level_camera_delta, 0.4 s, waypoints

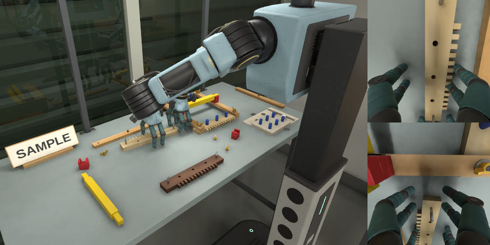R -22 615 1032, -9 99 -6, 63 0 -78, 52, tips 19 -34 131, 19 34 131, -19 34 131, -19 -34 131. L -124 625 942, 0 100 -1, -54 0 84, 84, tips 19 52 131, 19 -48 131, -19 -47 131, -19 42 131. Base. Camera 641, 0 50 86, 100 -1 0

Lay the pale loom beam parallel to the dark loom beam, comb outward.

R490477494495500506489t500505500i500495500m500495500r500505500 L500500500500500500497t500499500i500501500m500501500r500501500 B500500500
